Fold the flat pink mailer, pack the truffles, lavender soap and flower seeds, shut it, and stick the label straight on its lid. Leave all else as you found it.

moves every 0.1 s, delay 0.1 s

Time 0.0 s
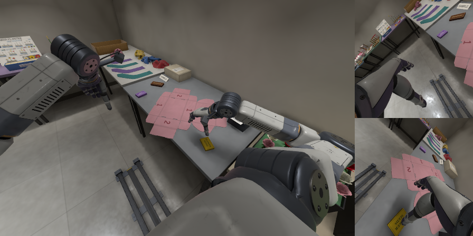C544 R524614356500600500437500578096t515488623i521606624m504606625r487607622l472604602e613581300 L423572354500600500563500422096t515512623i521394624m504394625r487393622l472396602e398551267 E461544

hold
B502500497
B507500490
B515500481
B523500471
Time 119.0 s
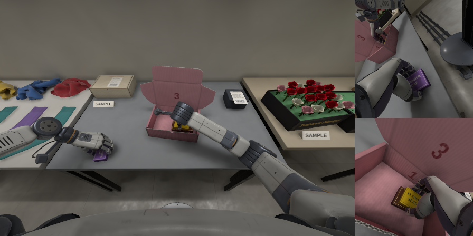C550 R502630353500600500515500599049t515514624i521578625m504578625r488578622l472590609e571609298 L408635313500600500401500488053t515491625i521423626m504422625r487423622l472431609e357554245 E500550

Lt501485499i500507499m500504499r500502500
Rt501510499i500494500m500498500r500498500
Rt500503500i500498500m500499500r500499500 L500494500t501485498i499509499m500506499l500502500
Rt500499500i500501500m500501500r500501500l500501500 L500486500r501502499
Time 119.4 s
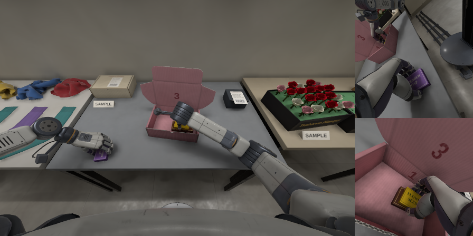C550 R502630353500600500515500599049t515514624i521578626m504578625r488578622l472590609e571609298 L408635313500600500401500488051t515488625i521423626m504423625r487423622l472426609e357554245 E500550

Rt500497500i500503500m500503500r500503500l500503499 L500477500
Rt500495500i500505500m500505500r500506500l500505498 L501470500500499500500
R500499500t500490500i500512500m500511500r500512500l500508497 L503465501500497500500
R500496500t500492500i500509500m500509500r500510500l500504498 L506464504500495500500
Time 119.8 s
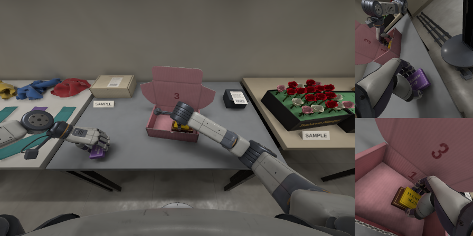C550 R502630353500600500515500599055t515511625i521581626m504581625r488581622l472593608e571609298 L408626313500600500401500487050t516488624i521423626m504423625r488424621l472428609e356552242 E500550

R500490500t500496500l500499500 L512467508500490500500
R500484500l500495502 L519473511500485500500
R501475499 L527481516500480500500
R503468498500500501500l500498501 L533489520500477500500
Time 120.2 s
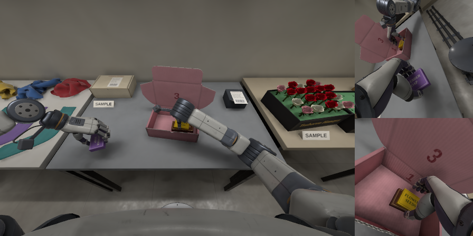C550 R502624353500600500515500599071t515504625i521590626m504590625r488590622l472593608e571607299 L415611317499600500405499470050t516488624i521423626m504423625r488424621l472428609e356550240 E500550

R511465497500502503500e507488508 L538493523500476499500t499485499i500508499r499501500
R521468494500504505500 L541496525500476499500
R533474491501506509500 L543499525500478500500e506513540
R542481487501507512500 L544500525500479500500
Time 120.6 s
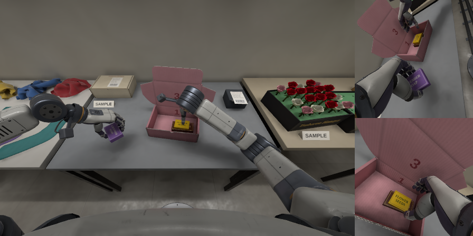C550 R507612352495600501518500598071t515504625i521590626m504590625r488590622l472592608e573603302 L429609326500600500418499442050t515489625i521423626m504423625r487424621l472428609e357555250 E500550

R549486485500508513500 L544500526501480500500
R552489484500509514500 L544501526500480500500
R552490484500509515500 L543501527500480500500
R550490486501509515500 L543501527501480500500
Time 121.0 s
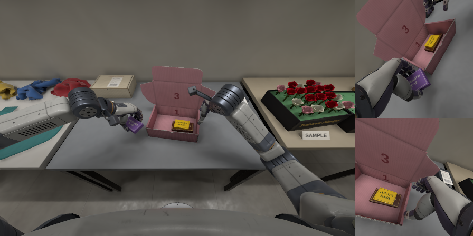C550 R528604345474596504531504595071t515504625i521590626m504590625r488590622l472592608e589607291 L450609338499600499442499419050t515489625i521423626m504423625r487424621l472428609e364562272 E500550

R544489494501511517500 L544501526501480500500
R536488503501512519500e520504470 L543501525500481500500
R525486515501514522500e506506482 L540501524500482500500
R516485524501515524500 L537501522500484500500
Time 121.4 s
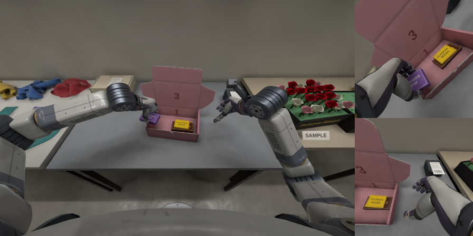C550 R545599344451586512543513589071t515504625i521590626m504590625r488590622l472592608e602610275 L468610349500600500467499406050t515489625i521423626m504423625r487424621l472428609e380569294 E500550

R509486529501515524500 L530501519501487500500
R505486530501515523500 L523501514501490500500
R502488526501513519500 L512500507500494500500
R501491520501510515500
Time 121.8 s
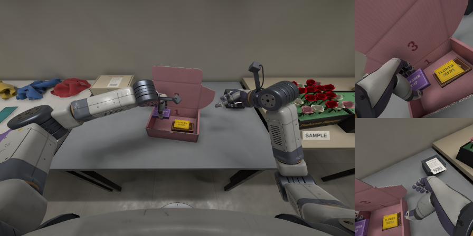C550 R548592357428564526555529578071t515504625i521590626m504590625r488590622l472592608e597614274 L480610356500600500484500401050t515489625i521423626m504423625r487424621l472428609e396572307 E500550

R501495511501506508500
hold
hold
R500500499500500500500 L501500500
L500502500
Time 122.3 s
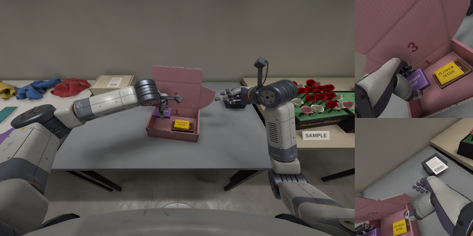C550 R548590361424556532557535575071t515504625i521590626m504590625r488590622l472592608e593616276 L481610357500600500485500401050t515489625i521423626m504423625r487424621l472428609e398572308 E500550

L500511500e500502499
L499521500e499506497
L499529500e499512495
L499533500e501515495
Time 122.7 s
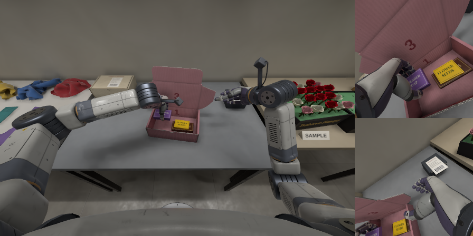C550 R548590361424556532557535575071t515504625i521590626m504590625r488590622l472592608e593616275 L481615357499600500485500401050t515489625i521423626m504423625r487424621l472428609e397574307 E500550

L500533500e501515495
L500529500e501514495
L500522500e501510496
L500517500e501508497
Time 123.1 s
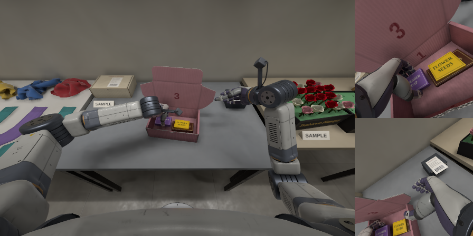C550 R548590361424556532557535575071t515504625i521590626m504590625r488590622l472592608e593616275 L480628357499600500485500401050t515489625i521423626m504423625r487424621l472428609e398580305 E500550

R500500500 L500512500e501506498
L500509500e501504499
L500505500501499500500
hold
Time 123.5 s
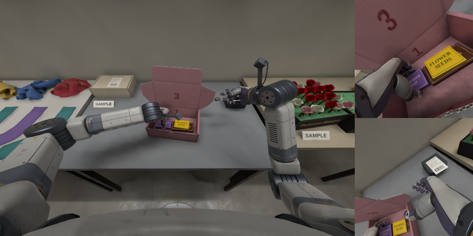C550 R548590361424556532557535575071t515504625i521590626m504590625r488590622l472592608e593616275 L480634357500600500485500401050t515489625i521423626m504423625r487424621l472428609e398582304 E500550

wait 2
Lt500493499i500504499m500503499r500501500
Lt501500500i500500501m500501500r500501500
Lt500502500i500498500m500498500r500498500l500498500
Lt500504500i500496500m500496500r500495500l500495500
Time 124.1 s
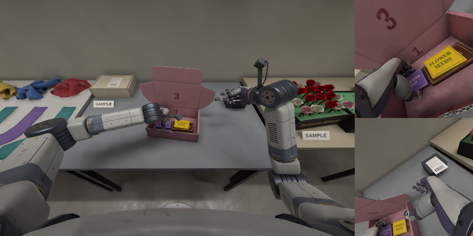C550 R548590361424556532557535575071t515504625i521590626m504590625r488590622l472592608e593616276 L480635357500600500486500401052t515490624i521422626m504423625r487423621l472428609e398583304 E500550

Lt500509500i500488499m500487500r500487500l500485500
Lt500508500i500488500l500482499
Lt500503500i500492500m500492500
Li500498500
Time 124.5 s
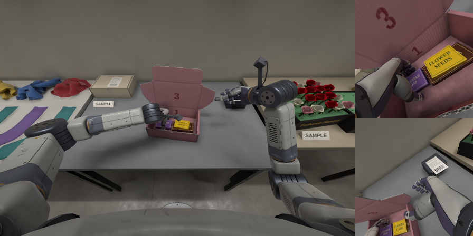C550 R548590361424556532557535575071t515504625i521590626m504590625r488590622l472592608e593616276 L480635357500600500486500401070t515497625i521412626m504412626r487412622l472414609e398583304 E500550

Lr501499500
Lt500499500
L500499500
L500497500
L500492500
L500486500
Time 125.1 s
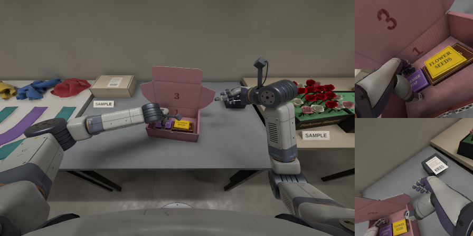C550 R548590361424556532557535575071t515504625i521590626m504590625r488590622l472592608e593616276 L480634357500600500486500401071t515496625i521410626m504410625r488410621l472408608e398583304 E500550

L500477500
L500468501
L501460500e498480507
L501454500500500499500e497477507
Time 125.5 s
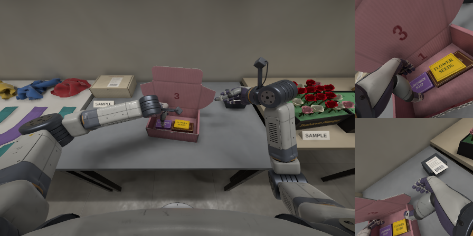C550 R548590361424556532557535575071t515504625i521590626m504590625r488590622l472592608e593616276 L480623357500600501486501401071t515496625i521410626m504410625r488410621l472408608e397579305 E500550

L502451501501500498500e499477507
L503449501502501497500e499478506
L504448501504501496500e500479505
L505448502505500495500e499481504
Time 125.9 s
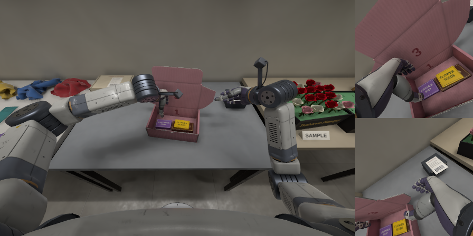C550 R548590361424556532557535575071t515504625i521590626m504590625r488590622l472592608e593616276 L482601357503600503485504401071t515496625i521410626m504410625r488410621l472408608e397569308 E500550

L505448502505500495500e502479505
L506448502504501495500e502479505
L506448502505501494500e502480504
L506450502505501494500e504481504
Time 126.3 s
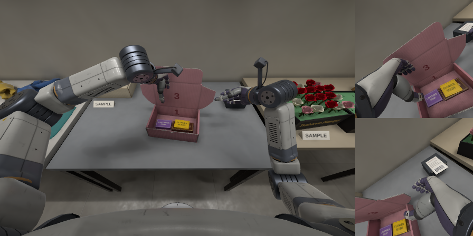C550 R548590361424556532557535575071t515504625i521590626m504590625r488590622l472592608e593616275 L484579358511599510485512402071t515496625i521410626m504410625r488410621l472408608e397560310 E500550

L506453506504501495500e506482505
L506458512504500496500e509482506
L506466520503500497500e510486507
L506474528502500497500e512487506
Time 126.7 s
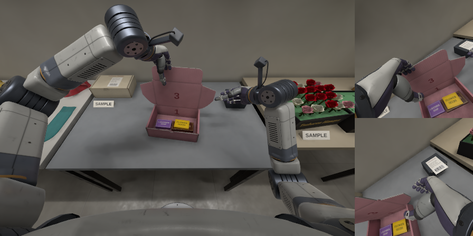C550 R548589361424556532557535575071t515504625i521590626m504590625r488590622l472592608e593616276 L487559362518597517486519403071t515496625i521410626m504410625r488410621l472408608e400552312 E500550

L505484531e512490506
L504491529e512496506
L503495521501500500500
L502499510
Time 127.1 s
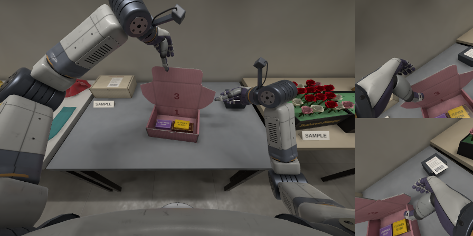C550 R548590361424556532557535575071t515504625i521590626m504590625r488590622l472592608e593617275 L489553374520597517486520403071t515496625i521410626m504410625r488410621l472408608e405549315 E500550

hold
hold
L499507497501500499500t500496500i500504500m500505500r500505500l501506501
L499515495502500499500l501507501
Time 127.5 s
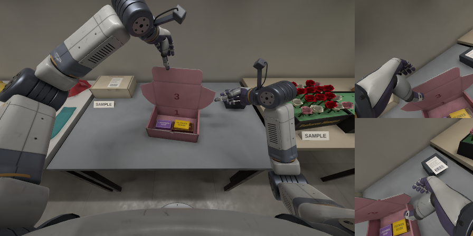C550 R548590361424556532557535575071t515504625i521590626m504590625r488590622l472592608e593617275 L489554376520596518486521403071t515496625i521410626m504410625r488410621l472408608e406549316 E500550

L499519497t500496500m500505500r500505500l500506501
L499520499t500496500i500504500m500505500r500505500l500505500
L500519500t500496500i500504500m500505500r500505500l500504500
L500517500t500496500i500504500m500505500r500505500l500504500
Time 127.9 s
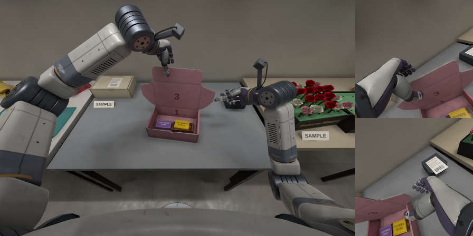C550 R548590361424556532557535575071t515504625i521590626m504590625r488590622l472592608e593617275 L489561375521596520486523404062t515492625i521414626m504416626r488416621l473416610e404554314 E500550

L500512500t500496500i500504500m500505500r500505500l500504500
L500507500t500496500i500505500m500505500r500505500l500504500
Lt500496500i500505500m500505500r500505500l500504500
Lt500496500i500505500m500506500r500505500l500504500
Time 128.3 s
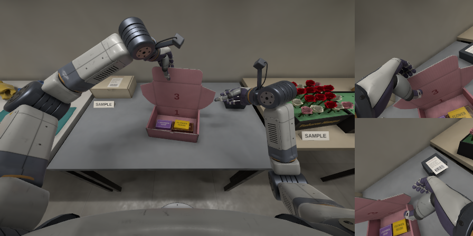C550 R548590361424556532557535575071t515504625i521590626m504590625r488590622l472592608e593617275 L489566375521596520486523404049t515486625i521421626m504423626r488423621l473422609e403557314 E500550

Lt500496500i500506500m500506500r500505500l500504500
Lt500496500i500506500m500506500r500505500l500504500
Lt500495500i500506500m500506500r500505500l500504500
Lt500495500i500506500m500506500r500505500l500504500
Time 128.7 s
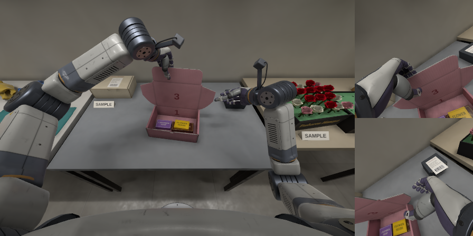C550 R548590361424556532557535575071t515504625i521590626m504590625r488590622l472592608e593617275 L489566375521596519486523404039t515482625i521427626m504430626r488428621l473426609e403557314 E500550

Lt500495500i500506500m500506500r500505500l500504500
Lt500495500i500506500m500506500r500505500l500505500
Lt500495500i500506500m500506500r500505500l500505500
Lt500494500i500506500m500506500r500505500l500505500
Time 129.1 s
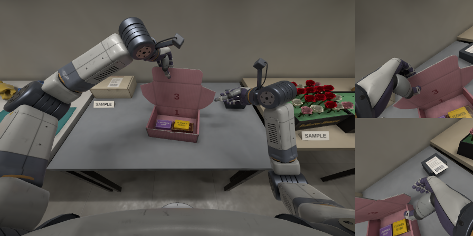C550 R548590361424556532557535575071t515504625i521590626m504590625r488590622l472592608e593617275 L489566375521596519486523404024t515476625i521435626m504438626r488435622l473432609e403557314 E500550

Lt500494500i500506500m500506500r500505500l500506500
Lt500494500i500506500m500506500r500505500l500506500
Lt500495500i500507500m500506500r500505500l500506500
L500501500t500494500i500507500m500506500r500505500l500506500
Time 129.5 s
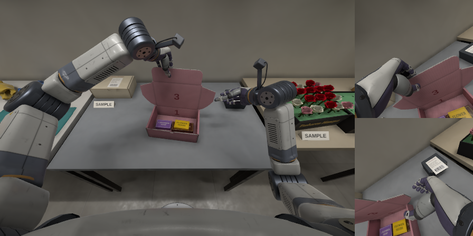C550 R548590361424556532557535575071t515504625i521590626m504590625r488590622l472592608e593617275 L489566375521596520486523404011t515469625i521442626m504445626r488441622l472439610e403557314 E500550

Lt500494499i500506499m500504499r500505500l500506500
L500501499502500500500t500494500r500505500l500505500
L499502495506500499500
L498504492511500498500t501485495i500509497m501506498r500506500l500505500
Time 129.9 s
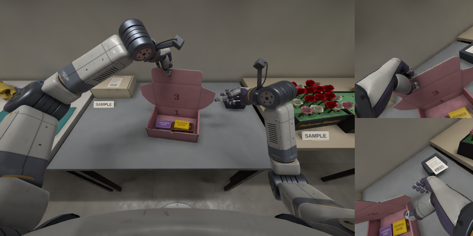C550 R548590361424556532557535575071t515504625i521590626m504590625r488590622l472592608e593617275 L489566375521596521486524404001t515464625i521448626m504449626r488447622l472446610e403557313 E500550

L498505490515500498500t503471486i499518492m501510495
L498507489517500497500t505460476i498524488m501514493r501506497l501504499e485515489
L498509490518500497500t505461477m501512493r501507496l502505498e485517488
L498510491519500497500t505461477i499524488m501513493r501507496l503505498e488520488
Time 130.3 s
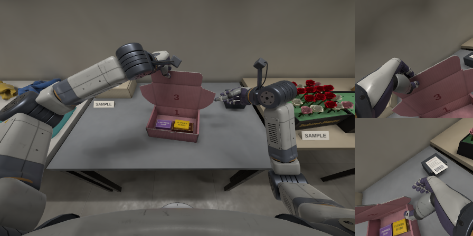C550 R548590361424556532557535575071t515504625i521590626m504590625r488590622l472592608e593616275 L489567371524587543487546412000t516462624i520450625m505450625r488450622l471448610e397562310 E500550

L499512492518499497500t505462478r501506497
L499514493518499497500
L499515494518499497500
L499517495518499496500
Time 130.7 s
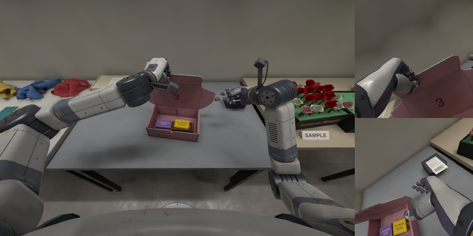C550 R548589361424556532557535575071t515504625i521590626m504590625r488590622l472592608e593616276 L488568368527571565488569429000t516461624i521450626m503451625r488450622l472448610e392570305 E500550

L499518496518499496500
R500501502 L499518497518499497500e498528485
L499518498518499497500
L499518498518499496500
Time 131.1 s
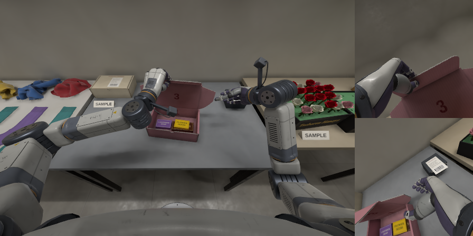C550 R548589361424556532557535575071t515504625i521590626m504590625r488590622l472592608e593616276 L488570365530552580491585448000t516461624i521450625m503450626r488450622l472449610e390581299 E500550

L499519498518499496500
L499518499518499496500e505525487
L500518500518499496500e506521490
L500517501518499496500e508518492
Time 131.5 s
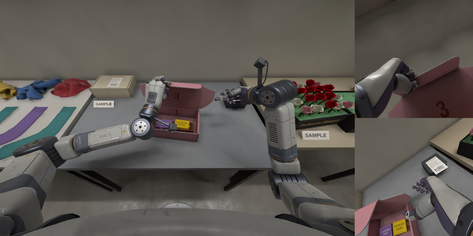C550 R548589361424556532557535575071t515504625i521590626m504590625r488590622l472592608e593616276 L487574364531526591495596474000t516462624i521450625m503450626r488450622l472450610e390592293 E500550

L500515501516500497500
L500513501513500497500
L500510501507500498500
hold
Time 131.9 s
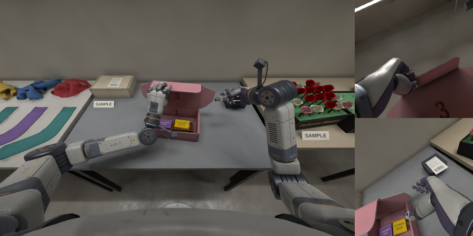C550 R548590361424556532557535575071t515504625i521590626m504590625r488590622l472592608e593616276 L488578363532502595499600498000t516462624i521451625m503450625r488450622l472450609e393598290 E500550

hold
hold
L500506501t502479491i499512495m501507497r500503498l501501500
L500508501498500499500t500499500i500501500m500501500r500501500l501500500
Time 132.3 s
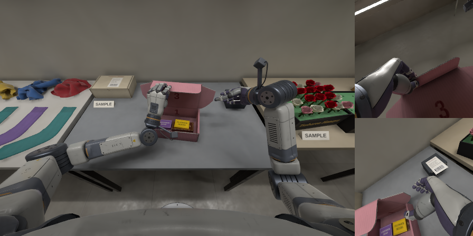C550 R548590361424556532557535575071t515504625i521590626m504590625r488590622l472592608e593616276 L488579363532500595499600500000t516462624i521451625m503450625r488450622l472450609e394599290 E500550

L500510501t500502500i500498500m500498500r500498500l500497500
L500512500498499500500t500503499i500496500m500496499r500496500l500496500
L499513500498499500500t500509499i500487500m500487500r500489500l500487500
L499513500497499500500t500513500i500481499m501483499r500486500l500484500
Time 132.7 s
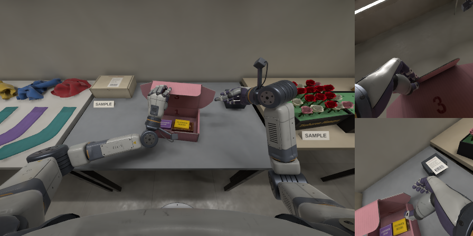C550 R548590361424556532557535575071t515504625i521590626m504590625r488590622l472592608e593616276 L487582362531501595500600499003t515465624i521448626m502446626r487446622l472447609e394600289 E500550

L500513501496500500500t500508501i500482496m501485499r500488499l500488500
L500513502496500500500t500501501i499486496m502489498r501490498l500493500
L500514504496500501500t500498500i499494498m502495498r501495498l500497500
L501515505496500501500i499503502m502499499l500498499
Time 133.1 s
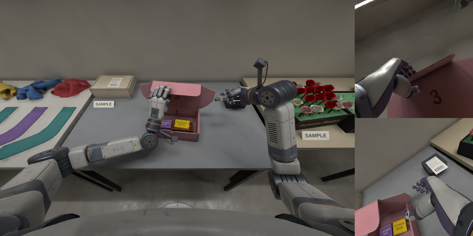C550 R548590361424556532557535575071t515504625i521590626m504590625r488590622l472592608e593616276 L487587362531505595499600495032t515474625i521427623m504427625r488428621l473431610e394601288 E500550

L501513506i500507503m501502500
L501511505i500507502m500505500r500502500
L500505501498500500500i500508500m500506500r500503500
L500497496i500508499m500507500r500505500l500501500
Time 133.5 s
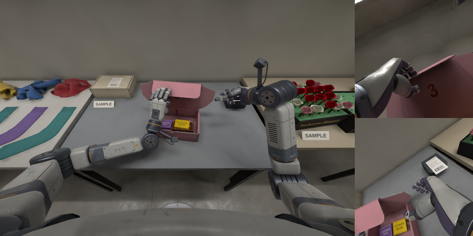C550 R548590361424556532557535575071t515504625i521590626m504590625r488590622l472592608e593616276 L488591364531508595499600492030t515473624i521429626m505426625r488427621l473430609e395602288 E500550

L499489492496500500500i500508499m500508500r499505501e493494500
L498482488494500501500m500507500e491492500
L497474485491499501500e489490500
L496468483488499501500i501503499m499504500r500501500e488487501
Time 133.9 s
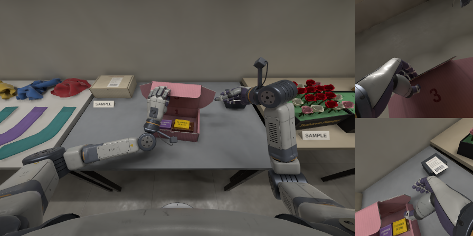C550 R548590361424556532557535575071t515504625i521590626m504590625r488590622l472592608e593616276 L487585359531514594498599485023t515473624i521435626m505434625r487432622l473431609e392600287 E500550

L490466486484500498500m499502500e485481502
L482469491480501495500i500500499m499499500
L471478502477501490500i500497500m500497500
L462486513474500486500
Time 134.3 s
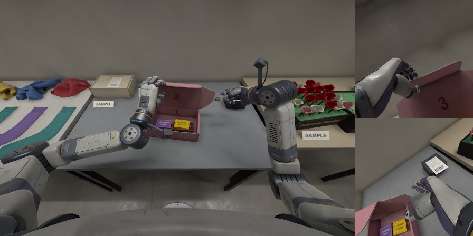C550 R548590361424556532557535575071t515504625i521590626m504590625r488590622l472592608e593616276 L483573354531533589501594465021t515473624i522438625m504436625r487433622l473431609e386592288 E500550

L458490519473500483500i500497501e469464486
L457492520473500483500e470461483
L456492521472500483500e472461480
L457493520472500482500e478464480
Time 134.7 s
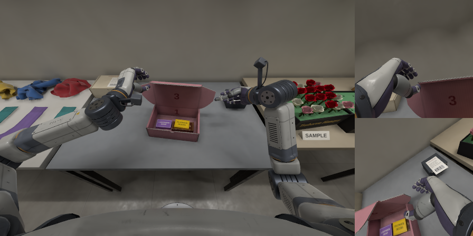C550 R548590361424556532557535575071t515504625i521590626m504590625r488590622l472592608e593616275 L466569360542556571520571432024t515473624i521434625m504434625r487433621l473431609e373578282 E500550

L460498520472499482500
L466506519473499482500
L477518518473500482500
L486529517472500482500
